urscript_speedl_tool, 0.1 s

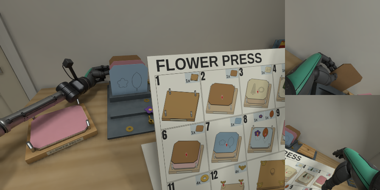R 337 -18 216, 0 91 43, -1 -43 91, 96, tips 15 -12 123, 21 106 124, 4 106 125, -13 107 122, -28 104 102. L -153 226 600, 88 0 48, 48 0 -88, 10, tips 15 -34 124, 24 -59 125, 7 -59 125, -10 -40 66, -22 -39 59. Base. Head -1 13. Camera 319, 0 52 85, 100 0 0

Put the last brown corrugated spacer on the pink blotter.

speedl(in_tool([0.000, 0.000, 0.000, 0.00, 0.00, 0.00]), a=5) # right
rq_move(0) # right
set_thumb([0.000, 0.000, 0.000]) # right
set_index([0.000, 0.000, 0.000]) # right
set_middle([0.000, 0.000, 0.000]) # right
set_ring([0.000, 0.000, 0.000]) # right
set_little([0.000, 0.000, 0.000]) # right
speedl(in_tool([0.000, 0.000, 0.000, 0.00, 0.00, 0.00]), a=5) # left
rq_move(231) # left
set_thumb([-0.001, -0.025, 0.000]) # left
set_index([0.000, 0.020, 0.000]) # left
set_middle([0.000, 0.025, 0.000]) # left
set_ring([0.000, 0.000, 0.000]) # left
set_little([0.000, 0.000, 0.000]) # left
set_base([0.000, 0.000, 0.00])
set_head([0.00, 0.00])
